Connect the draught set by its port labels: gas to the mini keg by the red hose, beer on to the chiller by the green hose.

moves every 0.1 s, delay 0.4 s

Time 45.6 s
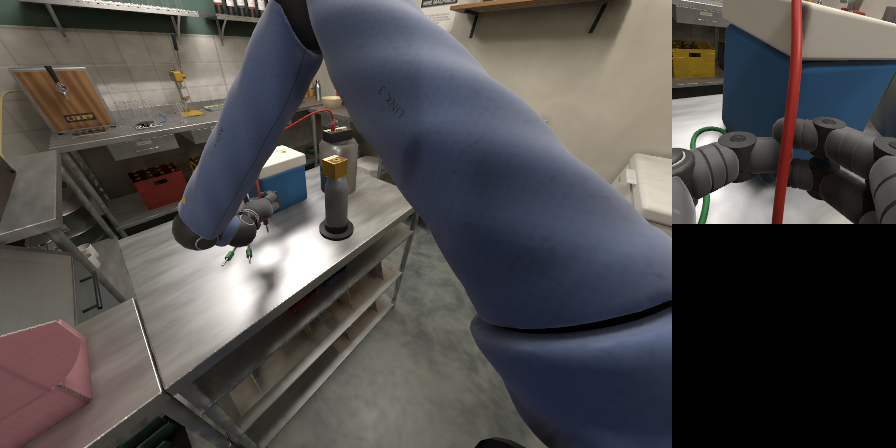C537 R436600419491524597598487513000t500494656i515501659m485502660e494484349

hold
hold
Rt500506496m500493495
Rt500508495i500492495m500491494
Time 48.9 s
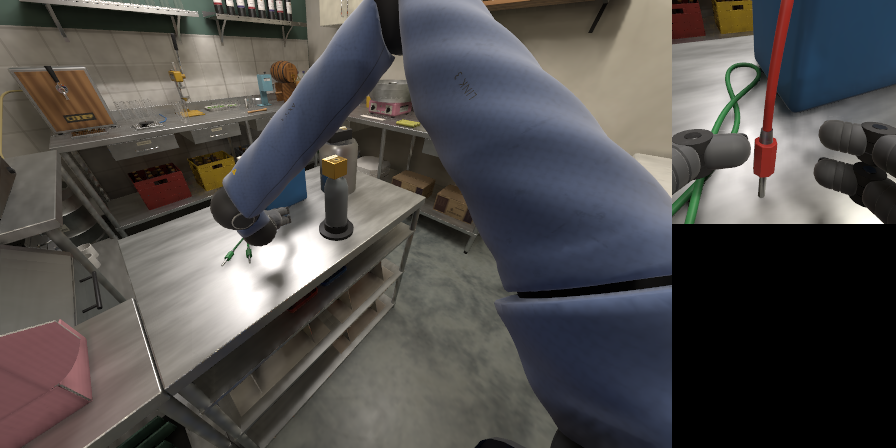C537 R437612409474547584595499530045t500465659i515533660m485533660e524484361

R491506503505506501500t500506500i500495500m500495500
R496505508i500495500m500495500
R498503508502501500500m500495500
R499501504t500503500i500495500m500495500
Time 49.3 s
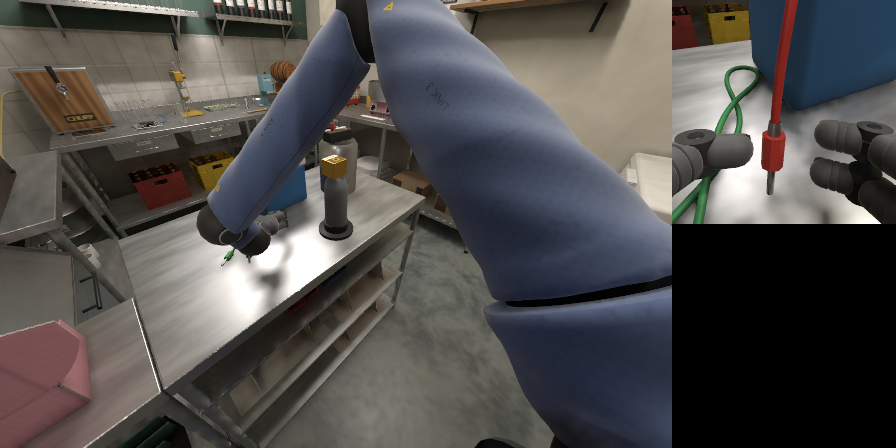C537 R435615408479541589597500523038t500468659i515529660m485529660e509489359

Rt500503500i500495500m500495500
Rt500503499m500495500
Rt500504499i500495500m500495500
Rt500504500i500495500m500495500
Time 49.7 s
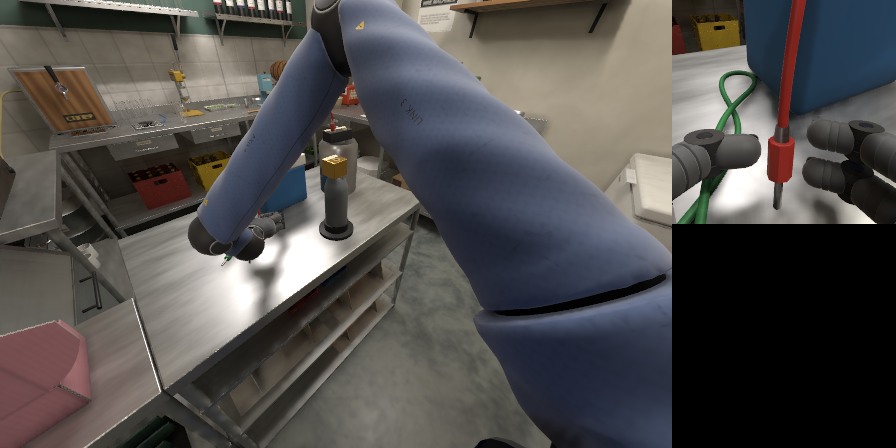C537 R434616411481538590598500521028t500473659i515524660m485523660e504492359

Rt500504500m500495500
Rt500504500i500495500m500495500
Rt500501500i500495500m500498500
Rt500499500m500501500
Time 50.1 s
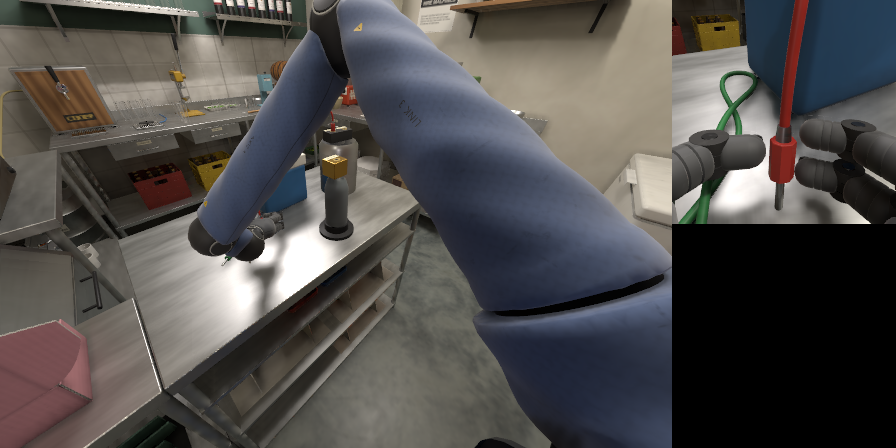C537 R434616411481538591598500521020t500476658i515519660m485518660e504492359

Rt500504498i500498499m500497498
Rt500512494i500494496m500491495
R500498499t500518490i500489493m500486493
Rt500513493i500491495m500489495
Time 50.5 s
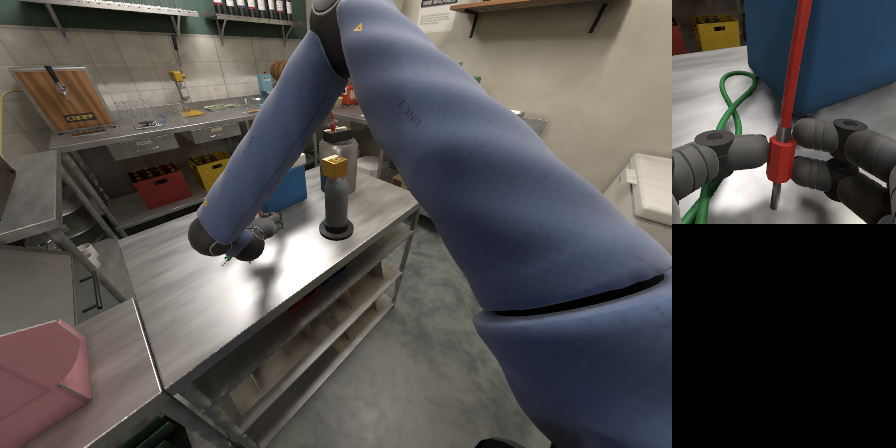C537 R434616411481538591598500521014t500479659i515514660m485515661e504492359

Rt500512494i500489495m500488495
R499494498t500512494
R499488498m500487494
R499480499t500513493i500488494
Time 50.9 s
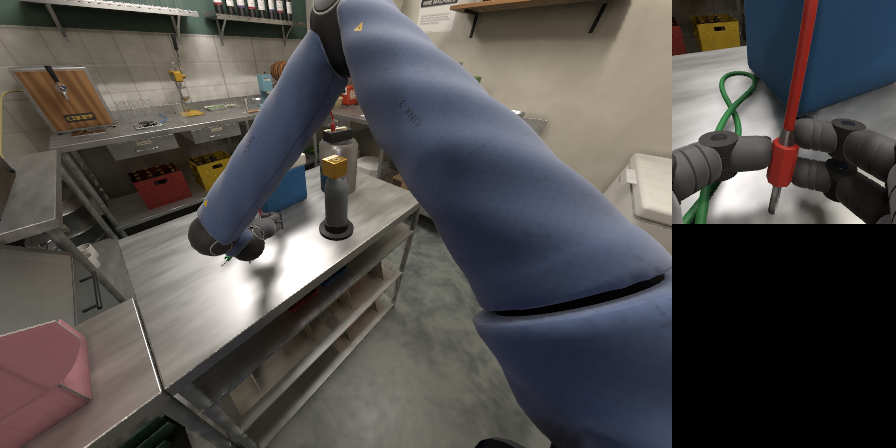C537 R434616411481538591598500521009t500482657i515513659m485514659e504492359

R500476499t500514493m500486493
R500482499
Rt500515492i500487493
Rm500486493
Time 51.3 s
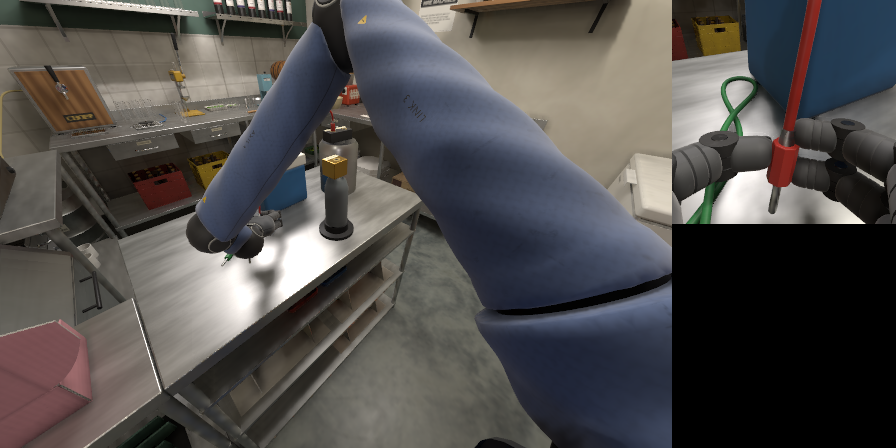C537 R434613411481538591598500521008t500482657i515513659m485513660e505490358

R499499499m500485493
Rt500516491m500485492
Ri500486493
hold
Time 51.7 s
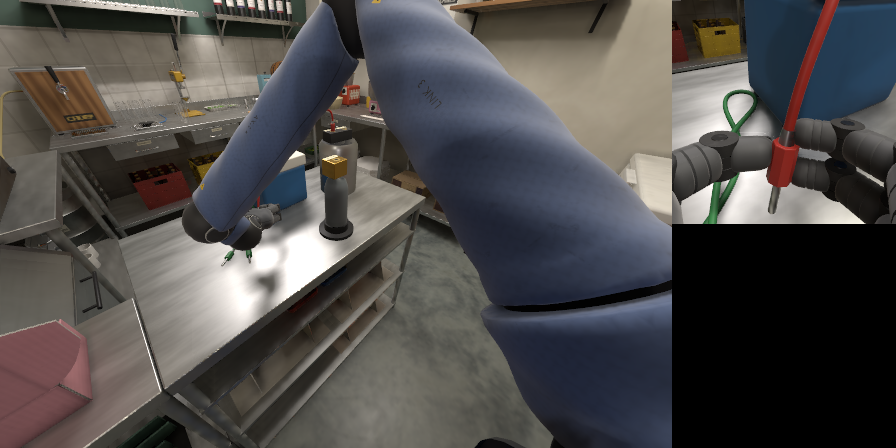C537 R434608411481538590598500521008t500482657i515513659m485513660e509486357

R500494499500498500500t500517490i500485492m500484491
R502483498501493499500e527486501
R506473497501489499500t500518490e544473498
R510469495501486499500e559467496
R512468495500485499500e575472499
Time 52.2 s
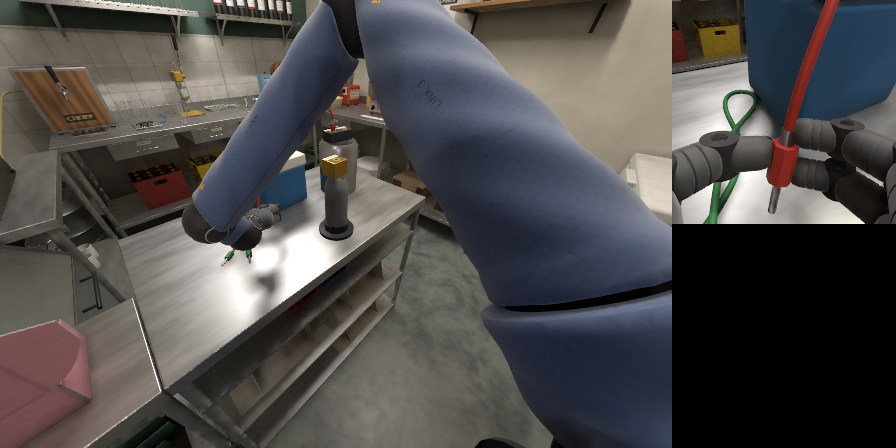C537 R434608411481538590598500521008t500483657i515513659m485513660e509486357

R512468495499485499500e587480502
R513469495499484499500e594488501
R513470494499484499500e596494499
R514470493499484499500e595501496
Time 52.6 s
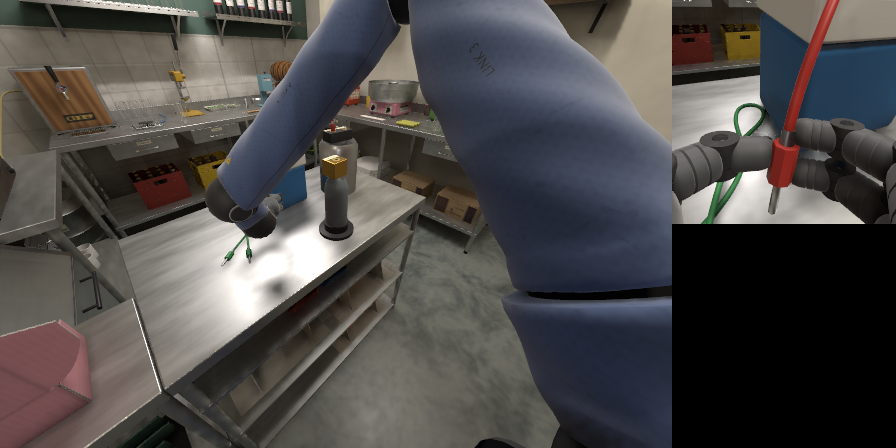C537 R437597410467537587593498536008t500483657i515513659m485513660e523476355

R514470492499484500500e592507494
R515469493499483500500e591512491
R517467493499482499500e590516488
R518466493500481499500e584518485
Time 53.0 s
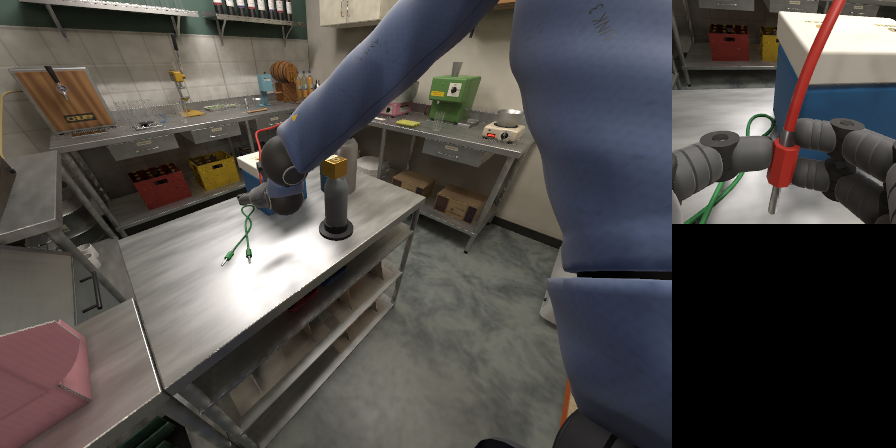C537 R442583408450538577583496556008t500483657i515513659m485513660e565468353

R520467493500480499500e579520482
R523466494500480500500e577525480
R527464496501479501500e574528477
R531465498502478502500e569532477
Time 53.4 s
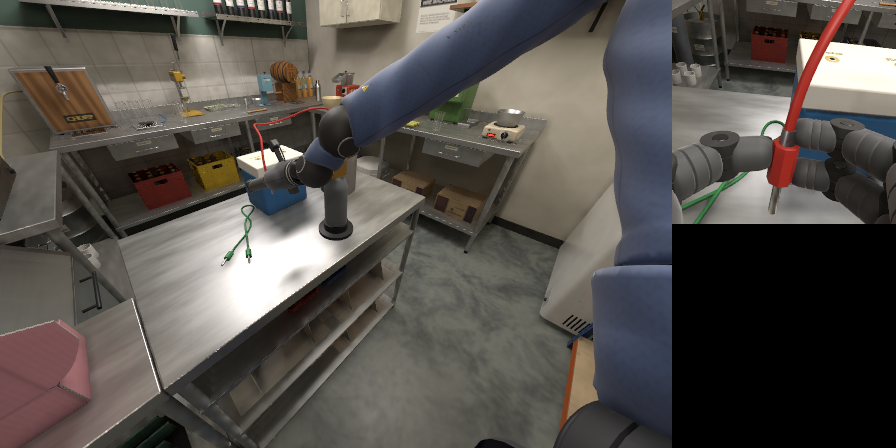C537 R449570405434540564568495573008t500483657i515513659m485513660e598471346

R537467500503478504500e567537477
R542470503503478506500e563542478
R549476507504479509500e559551481
R555482512504480513500e553558485
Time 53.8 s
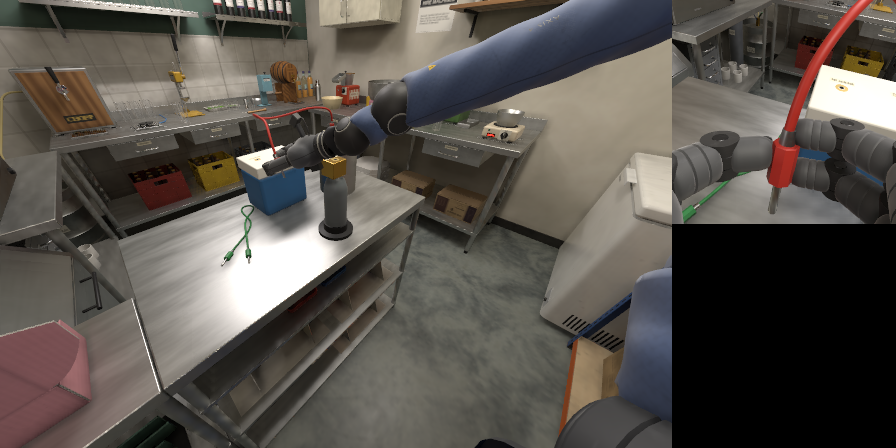C537 R458558403420539546548494587008t500483657i515513659m485513660e620476339

R556488516503478517500e541558493
R552493517503476518500e522550505
R536499513502476515500e504541518
R518502507502478512500e490533528
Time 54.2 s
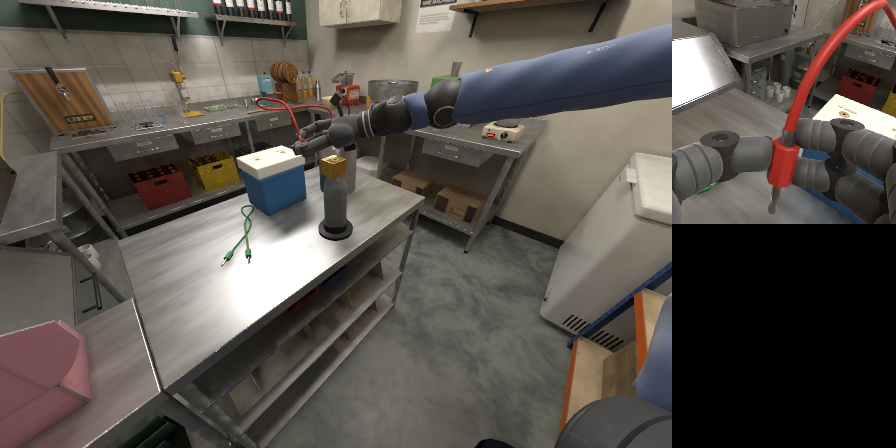C537 R480546406406526520519492598008t500483657i515513659m485513660e650498328

R504503503501482508500
R499503500501487506500
R498501498501493504500
R499499498500497502500
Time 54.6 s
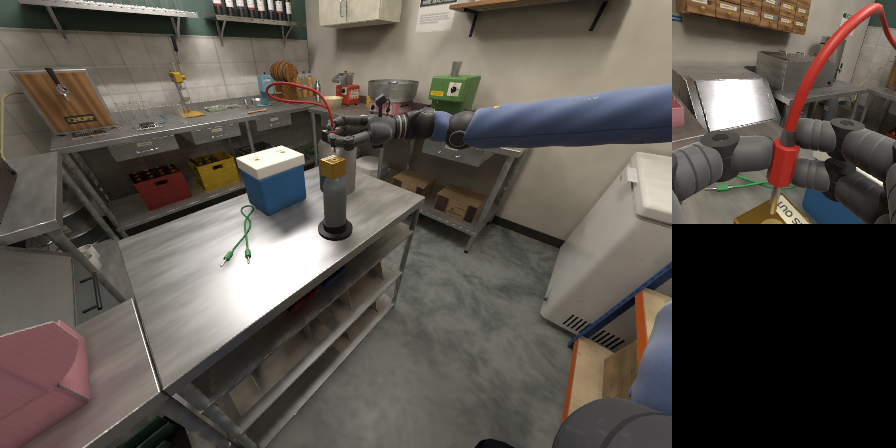C537 R495544410401507493492490599007t500483657i515513659m485513660e654511330

hold
R499499499
hold
hold
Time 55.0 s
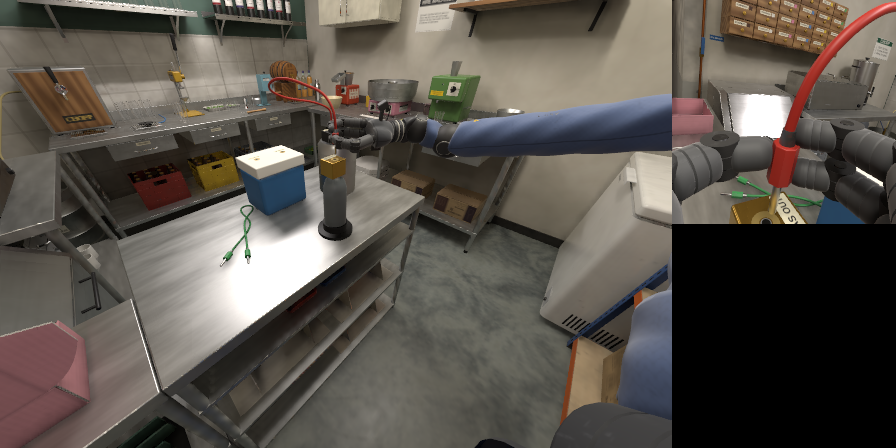C537 R496545410402501478478487597007t500483657i515513659m485513660e650518338

R498499499
hold
hold
hold
